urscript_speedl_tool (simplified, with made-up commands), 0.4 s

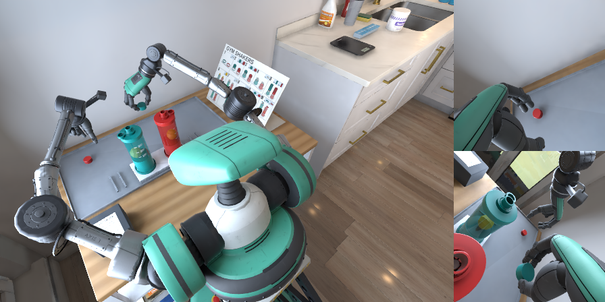R -345 555 729, -12 97 20, -83 1 -55, 25, tips 15 27 124, 24 66 125, 6 67 125, -10 43 56, -22 42 51. L -535 616 618, 4 100 -2, 79 -4 -61, 52, tips 15 -11 125, 23 -79 126, 7 -78 125, -9 -40 66, -21 -39 59. Base. Camera 786, -1 75 66, 100 2 0

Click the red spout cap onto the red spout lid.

right: speedl(in_tool([0.082, 0.080, -0.134, 0.23, 0.00, 0.90]), a=5)
right: rq_move(229)
right: set_thumb([0.002, 0.007, -0.002])
right: set_index([0.000, -0.007, -0.002])
right: set_middle([0.001, -0.005, 0.000])
right: set_ring([0.000, 0.000, 0.000])
right: set_little([0.000, 0.000, 0.000])
left: speedl(in_tool([-0.064, -0.122, 0.177, 0.07, 0.01, -0.01]), a=5)
left: rq_move(125)
left: set_thumb([0.000, -0.002, -0.001])
left: set_index([0.000, 0.001, -0.001])
left: set_middle([0.000, -0.002, 0.000])
left: set_ring([-0.001, 0.000, -0.002])
left: set_little([-0.002, 0.000, 0.001])
set_base([0.000, 0.000, 0.000])
